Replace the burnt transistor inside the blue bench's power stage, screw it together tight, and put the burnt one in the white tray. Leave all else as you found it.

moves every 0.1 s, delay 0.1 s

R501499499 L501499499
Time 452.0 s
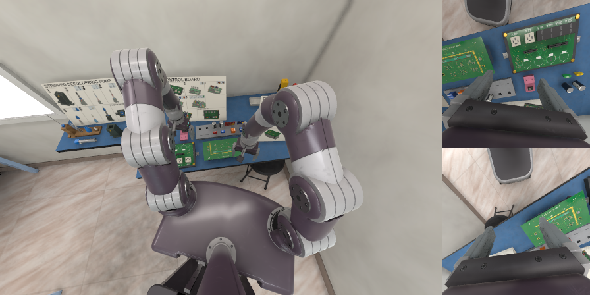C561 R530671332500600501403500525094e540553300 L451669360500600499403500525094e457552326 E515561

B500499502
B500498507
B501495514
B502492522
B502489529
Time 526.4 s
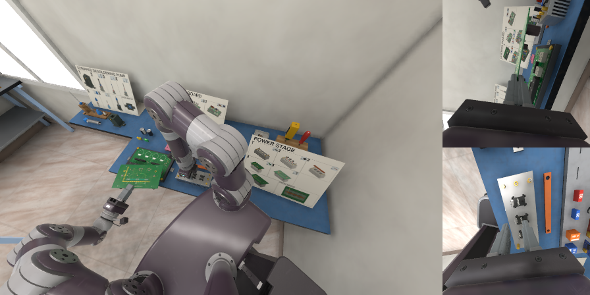C557 R462684325499600501527500596027e472560317 L390682310537500593500600500002e385616247 E451557

R503488536
R505500543499500500500
R505511544
R505521537500499499500
R504526526
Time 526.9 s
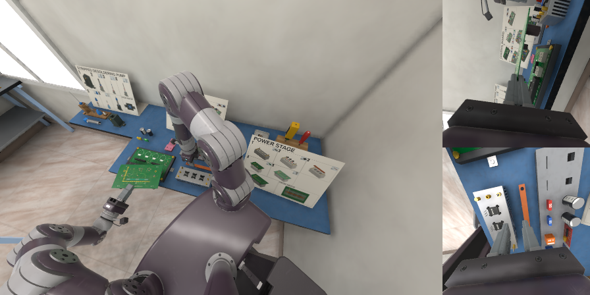C557 R463683345499600499527501596027e478559326 L390682309537500593500600500002e385616247 E451557

R503527514
R501525505
R501515500
R501505499
R501500499
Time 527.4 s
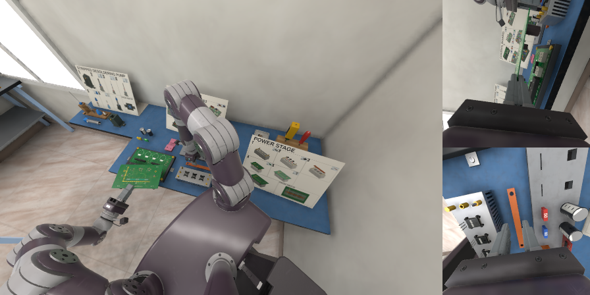C557 R463695350500600500526500597027e475570335 L390682309537500593500600500002e385616247 E451557

hold
hold
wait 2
R500508500
R500517500
R500520500500501501500
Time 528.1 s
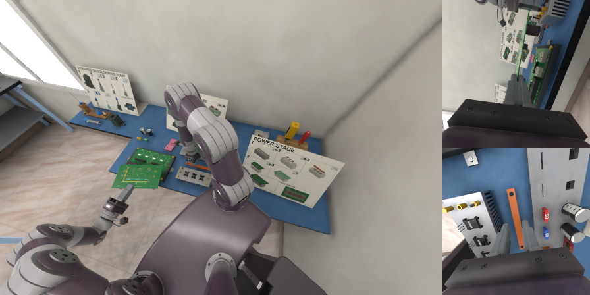C557 R463697350500600500526500597027e475571336 L390682309537500593500600500002e385616247 E451557

R501518499
R501516499
R501516499
R500515500
R501514499
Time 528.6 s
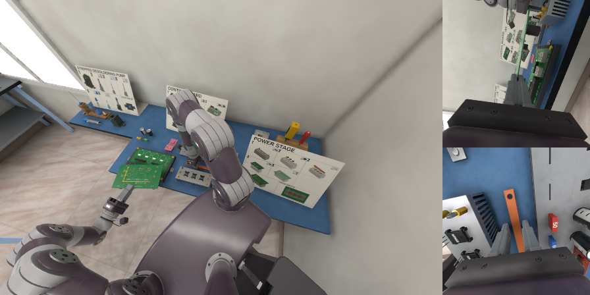C557 R463707350500600499527501596027e473580339 L390682309537500593500600500002e385616247 E451557

R501509499
hold
hold
R501499499501500500473
hold
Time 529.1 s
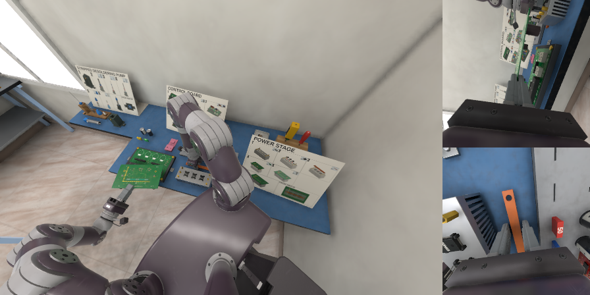C557 R463710350500600500527500596025e472584340 L390682309537500593500600500002e385616247 E451557

hold
R500499500500500500500
hold
hold
hold
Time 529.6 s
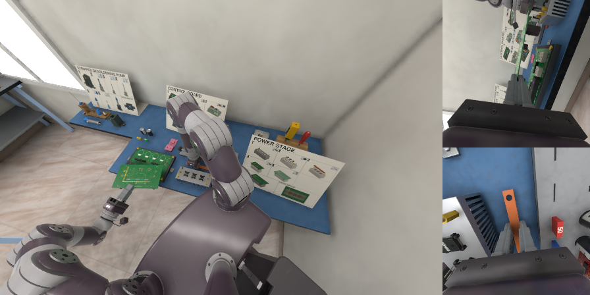C557 R463710350500600500527500596017e471584341 L390682309537500593500600500002e385616247 E451557

R501493499
R501486499
R501477499
R500470499
R500462495
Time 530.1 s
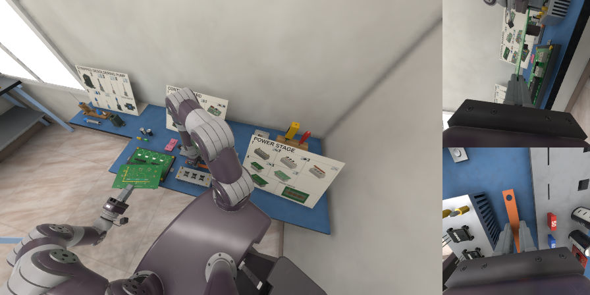C557 R463703350499600501527500596017e473579339 L390682309537500593500600500002e385616247 E451557

R500458490
R498457481
R496460473
R492470468
R490483466
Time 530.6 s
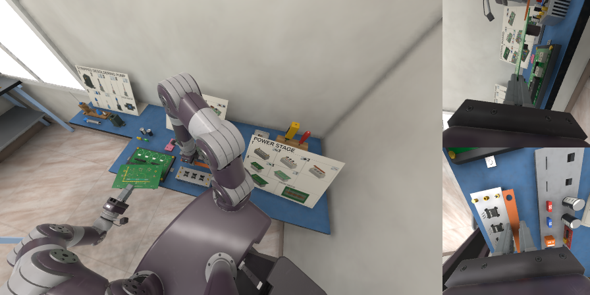C557 R462683341499600501527499596017e476560327 L390682309537500593500600500002e385616247 E451557

R490497470
R492508477
R496517486
R499521493
R501514498
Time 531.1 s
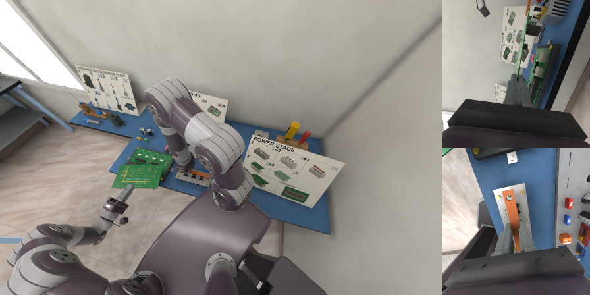C557 R458685330500600500527500596017e472559320 L390682310537500593500600500002e385616247 E451557

R501505499
hold
hold
hold
hold
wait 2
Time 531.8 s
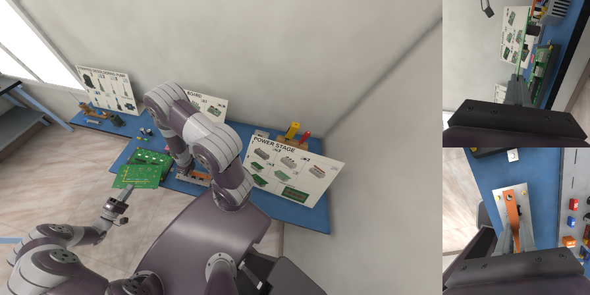C557 R458688329500600500527500596017e470562321 L390682309537500593500600500002e385616247 E451557

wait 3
R501504500
R501508500500499500500
R501509500
R501508499
R501508499
R501507499
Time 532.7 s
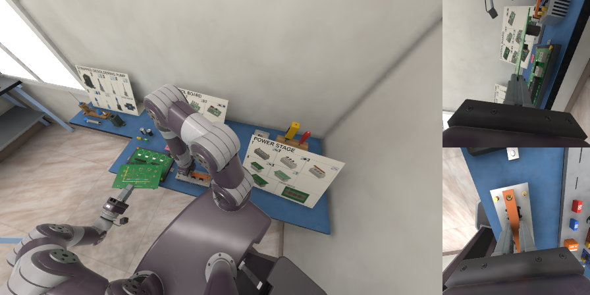C557 R458691329500600500526500597017e468565322 L390682309537500593500600500002e385616247 E451557

R501506499
R501505500
R501503500
hold
hold
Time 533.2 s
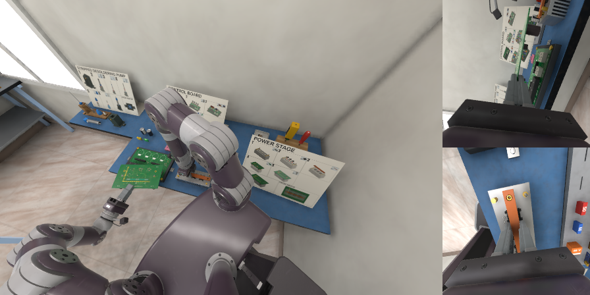C557 R458694330500600500526500597017e467568323 L390682310537500593500600500002e385616247 E451557

R501501499500500500515
hold
hold
hold
R501497500500500500540
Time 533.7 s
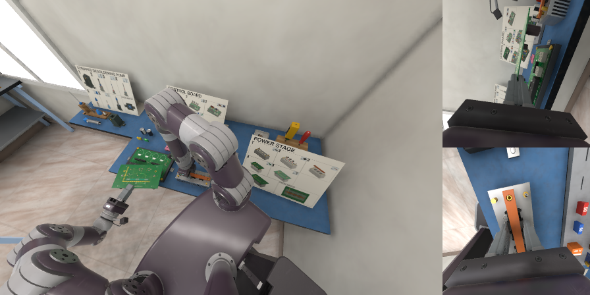C557 R458695329500600500526500597032e467569323 L390682309537500593500600500002e385616247 E451557

R501488500500500500540
R501477500500500500513 L504498500
R500466500 L519495501501504500500
R500461500 L535492503501508500500
R499457500 L548489504500510500500
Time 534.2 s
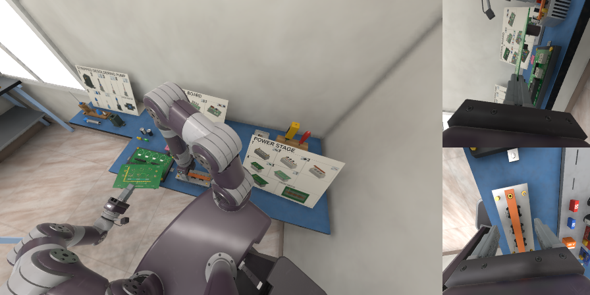C557 R458686329500600500526500597073e470561320 L393682310539499592500600501002e386616248 E451557

R498454500 L554488505500509500500
R497454501 L555489506501503500500
R497456501 L553491507501497499500
R498462500 L553495507501494499500
R499470500 L554498507501494500500
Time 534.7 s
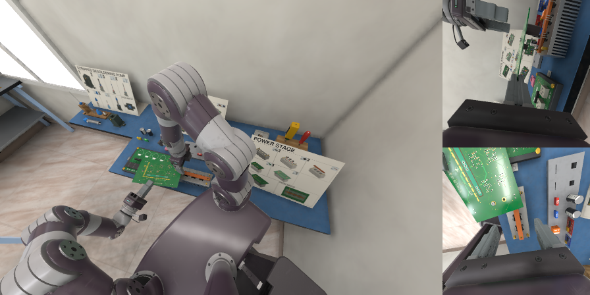C557 R456663330499600500526500597073e483545310 L419677313546500589500600500002e396609258 E451557

R500483500 L556502505500502500500
L557505504500510500500
L553506504501514500500
L546508503501513500500
L533513501500510500500
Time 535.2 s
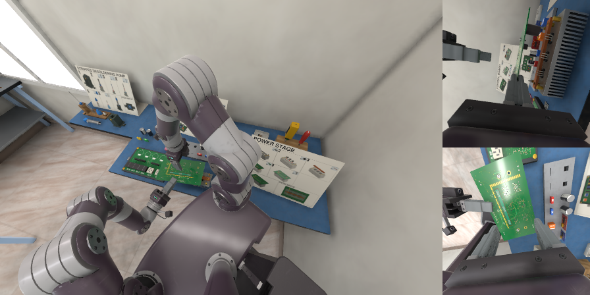C557 R456656330500600500526500597073e487541306 L447679316551500586500600500002e413611271 E451557

R500499498 L520518500500506499500
L509519500
L503518499
L500511499
hold
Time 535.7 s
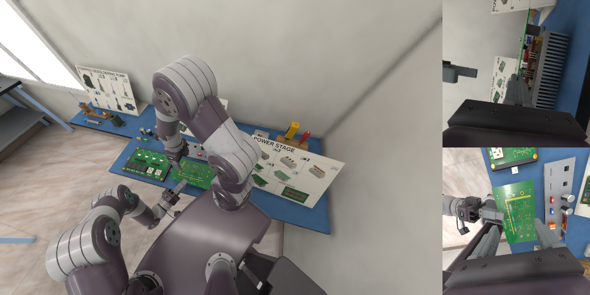C557 R455656330500600500526500597073e487541306 L457687317560499580501600500002e419620275 E451557

hold
hold
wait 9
L500502498
L500505498
L500505498
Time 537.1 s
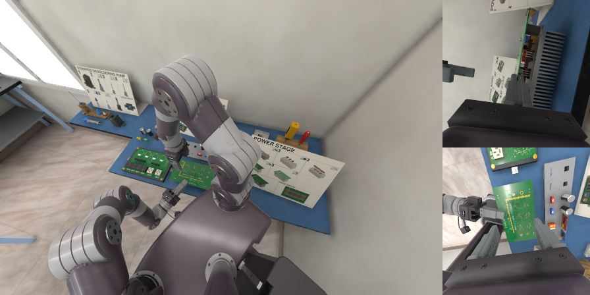C557 R455656330500600500526500597073e487541306 L457689317560499580501600500002e419621275 E451557

L500504499
hold
hold
hold
L501500499
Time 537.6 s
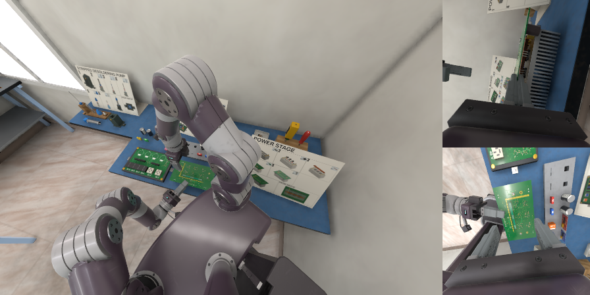C557 R456656330500600500526500597073e487541306 L456691317560499580501600500002e419623274 E451557

L500501499
L500503499
L500503499500500501500
L501503499
L501502499
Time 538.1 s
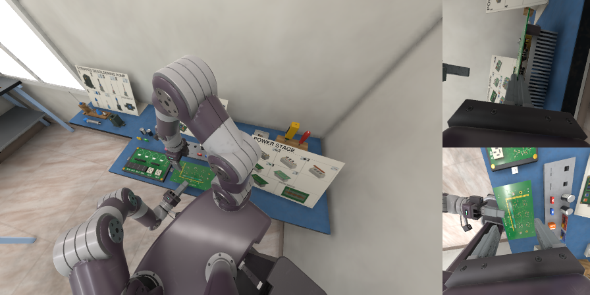C557 R456656330500600500526500597073e487541306 L456693317560500580500600500002e419624274 E451557

hold
hold
R516496505500500500491
R533492511
R546489515
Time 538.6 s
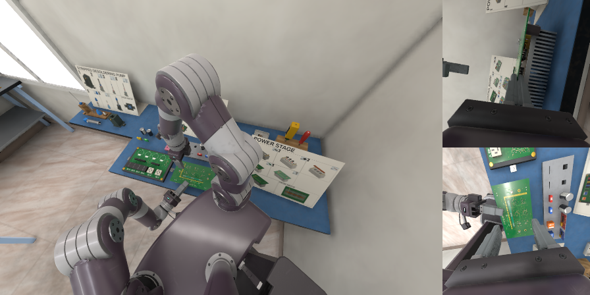C557 R460655332500600500526500597064e488540306 L457693317560499580500600500002e420625274 E451557

R551489517
R552488518
R553488518e523493497
R552488518
R553487518501499499500
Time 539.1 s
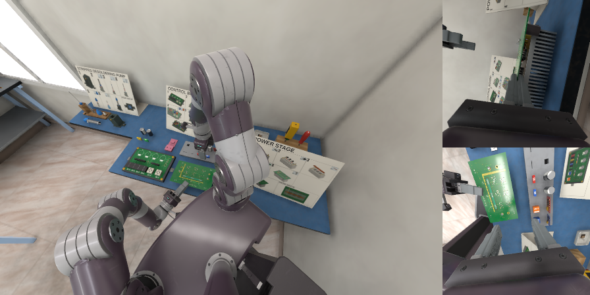C557 R485650341499600500526501597064e502537304 L456694317560500580500600500002e419626274 E451557

R552487518501495500500
R551488519501490500500
R549488518502485500500
R549488517503482501500
R548488517503480501500
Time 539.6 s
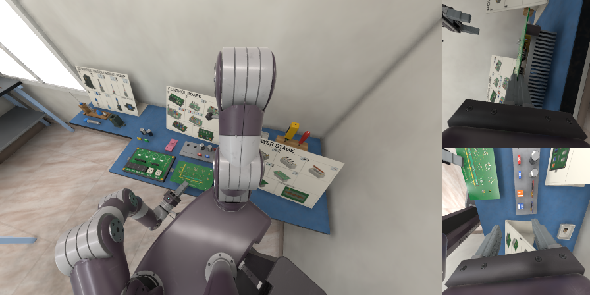C557 R511644351496600501509499600064e511535304 L456694317560500580500600500002e419626274 E451557

R547488518503480500500
R547488518504481499500
R547488518505481499500
R548489517505481499500
R548492517505481498500
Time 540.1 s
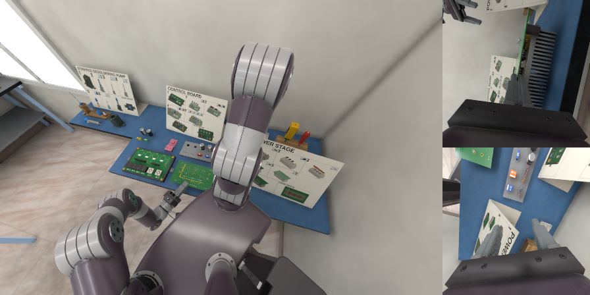C557 R535638361494600506475493597064e519536308 L456694317560500580500600500002e419626274 E451557

R548494518505481497500
R548496519505480496500
R548498518505481496500
R549500518505481495500
R549502518505481494500
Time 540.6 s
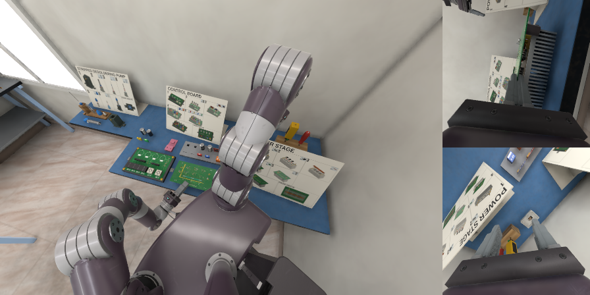C557 R560636371495599512444487582064e530540316 L456694317559500580500600500002e419626274 E451557

R548504518505482494500
R547506518504482493500
R547506518504482492500
R547507518504482492500
R546508517503482492500
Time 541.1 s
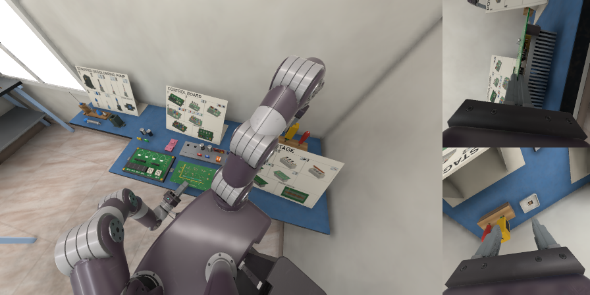C557 R584639381500598518419490558064e543549324 L456694317559500580500600500002e419626274 E451557

R544510516502483491500
R540512514501485491500
R530516510501490494500
R518519506501494496500
R508513503
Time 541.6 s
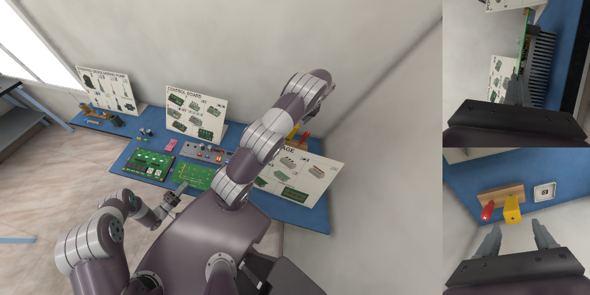C557 R603646389506598520407499536064e554562331 L456694316559500580500600500002e418626274 E451557

hold
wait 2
R500499499
hold
hold
R500514499500501500500
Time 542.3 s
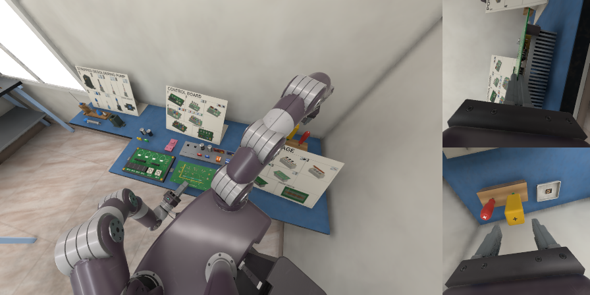C557 R605649389508597521406500534064e556564332 L456694317559500581500600500002e419626274 E451557

R501530499500502500500
R500538499
R500537499
R499535499
R500531499
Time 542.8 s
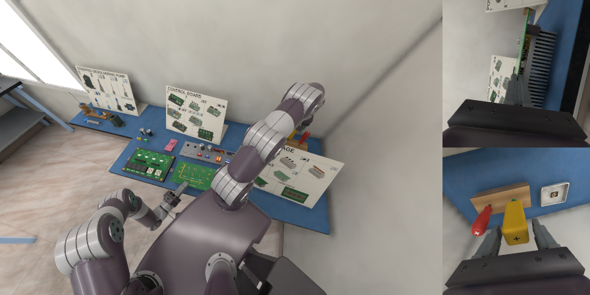C557 R605665389508598521407500536064e559571335 L456694317559500581500600500002e419626274 E451557

R500518499
hold
hold
R499498499500500500460
R499499499500500500460
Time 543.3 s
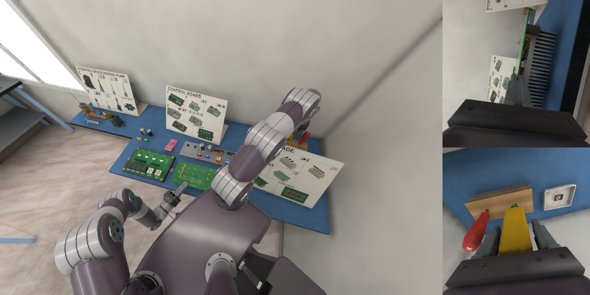C557 R605672389508597521407500536064e560576336 L456694317559500581500600500002e419626274 E451557

R500499499500500500460
R500499499500500500490
R500499499500500500490
R500499499500500500490
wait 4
R500482499
R500465499
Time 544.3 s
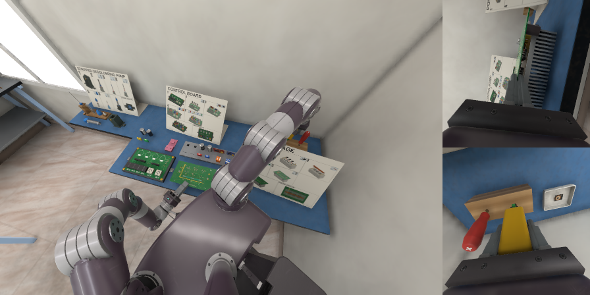C557 R605671389508598520407500536046e560576336 L456694317559500581500600500002e419626274 E451557

R500453499
R499451499
R497452499
R493457498
R481467497
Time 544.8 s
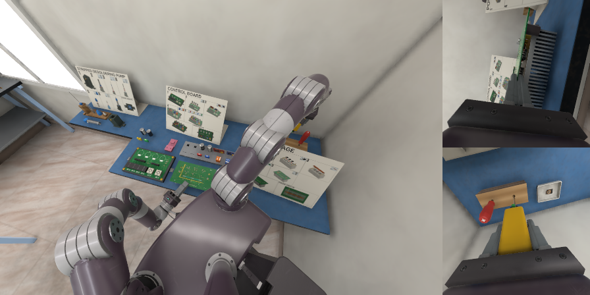C557 R604649389508598521407500536046e556565332 L456694317559500581500600500002e419626274 E451557

R468476495
R456481493
R450483492
R447485492
R446486492
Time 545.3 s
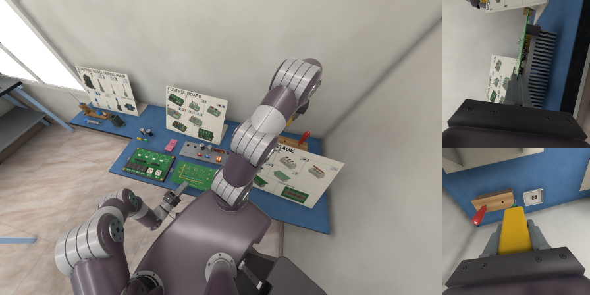C557 R585639386509597521407500536046e544551327 L456694317559500581500600500002e419626274 E451557

R446486491500501501500
R446487490500503500500
R448489489500508500500
R450491488500514501500
R453492487500518501500
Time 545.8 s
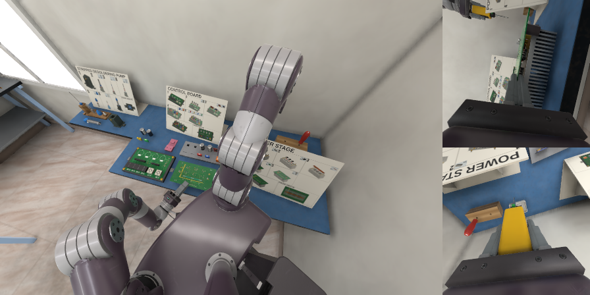C557 R557633382511597520410501544046e527541318 L456694317559500581500600500002e419626274 E451557

R454494485499519501500
R455496483499519501500
R455498480500519500500
R457501477500520500500
R459503473500520501500
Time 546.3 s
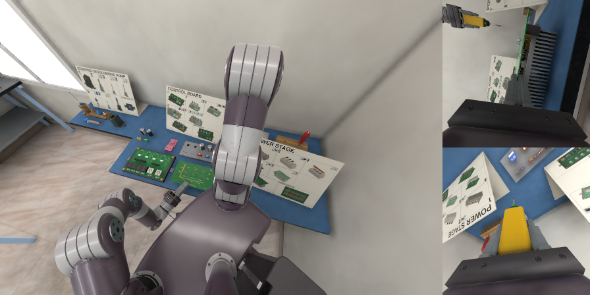C557 R534632373517597516430501572046e515536309 L456694317559500581500600500002e419626274 E451557

R461504470500519501500
R462505467500519501500
R464506466500519501500
R466506464499519501500
R467507463499519500500
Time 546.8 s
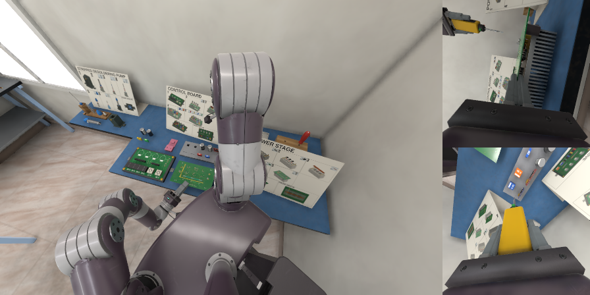C557 R514636358521597510459500591046e509535300 L456694317559500581500600500002e419626274 E451557

R467508462500520500500
R468508462500520501500
R469508461499520501500
R469508461499519501500
R469509462500519501500
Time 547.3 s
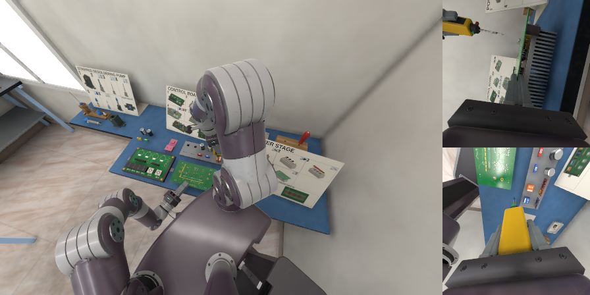C557 R498640338523597502492500600046e507535294 L456694317559500580500600500002e419626274 E451557

R472510464500518501500
R475512468499516501500
R482515477499512501500
R489517486500507500500
R495512493
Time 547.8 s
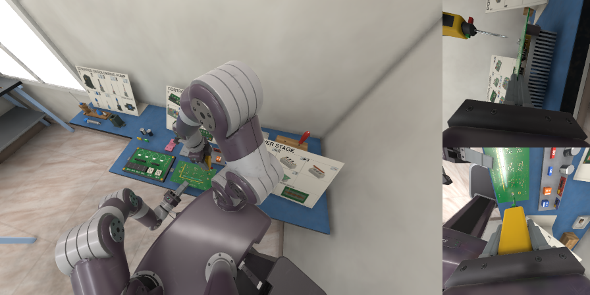C557 R485648323522598496518500598046e504537295 L457694317559500580500600500002e420626274 E451557

hold
hold
hold
hold
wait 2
R501505500
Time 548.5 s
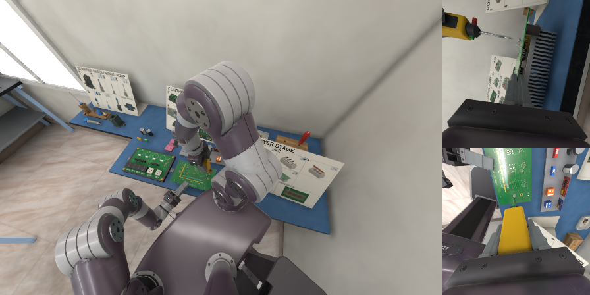C557 R485650322522598496520500598046e501538296 L456694317559500580500600500002e419626274 E451557

R501511500
R501513500
R501510499500500500500
R501506499
hold
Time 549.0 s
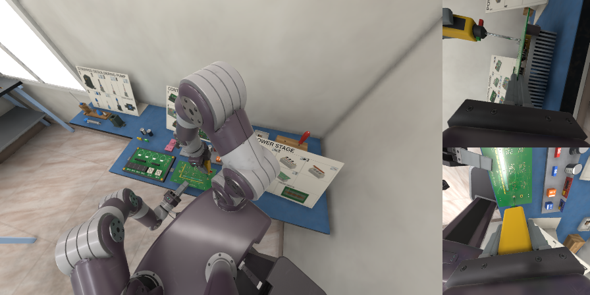C557 R485654323522597496520500598046e499540300 L456694317559500580500600500002e419626275 E451557

hold
hold
R501507499
hold
R502507499
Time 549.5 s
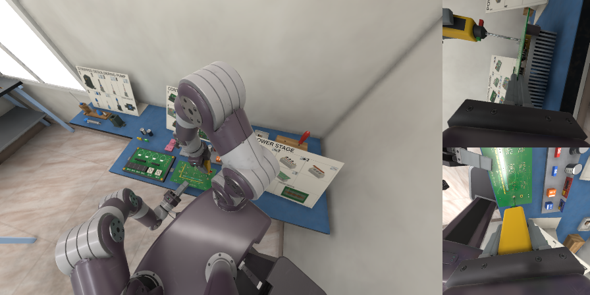C557 R484654323522597496520500598046e498540300 L456694317559500580500600500002e419626275 E451557

hold
hold
R501507499
hold
hold
